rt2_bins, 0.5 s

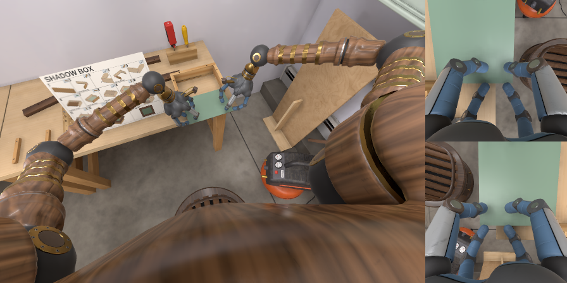R 609 -250 34, -6 41 -91, 76 -58 -31, 55, tips 0 -37 179, 38 0 179, 0 37 178, -38 0 179. L 589 -24 33, 2 -36 -93, -64 -72 26, 50, tips 0 35 179, 35 0 179, 0 -35 179, -35 0 179. Base. Camera 95 -18 745, 41 -11 -91, -26 -97 0

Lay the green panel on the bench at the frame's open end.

0 156 130 128 128 128 128 203 128 128 128 128 128 128 128 128 128 128 128 128 156 130 128 128 129 129 196 128 128 128 128 128 128 128 128 128 128 128 128 128 128 128
